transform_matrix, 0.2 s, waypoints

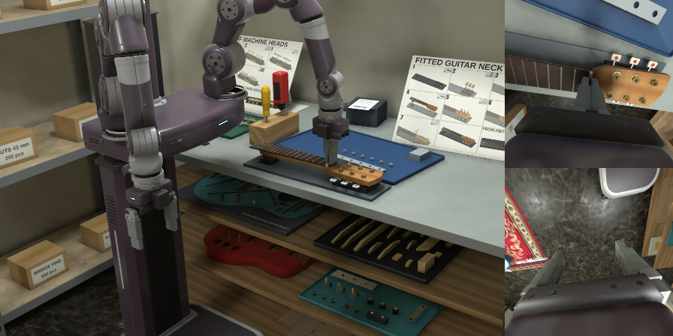R 301 -338 87, 0 0 -100, 0 100 0, 94. L 367 284 73, 0 1 -100, 100 -1 0, 5. Base. Camera 1300 -1155 767, -60 70 -39, 77 63 -5
right matrix: -1.000 0.000 -0.002 0.301 0.000 1.000 0.001 -0.338 0.002 0.001 -1.000 0.087; gripper: 0.094
left matrix: 0.012 1.000 0.003 0.367 1.000 -0.012 0.013 0.284 0.013 0.003 -1.000 0.073; gripper: 0.005
base: 0.000 0.000 0.000

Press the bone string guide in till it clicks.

right matrix: -1.000 0.000 -0.002 0.301 0.000 1.000 0.001 -0.338 0.002 0.001 -1.000 0.086
left matrix: 0.013 1.000 0.004 0.367 1.000 -0.013 0.012 0.284 0.012 0.004 -1.000 0.072; gripper: 0.016
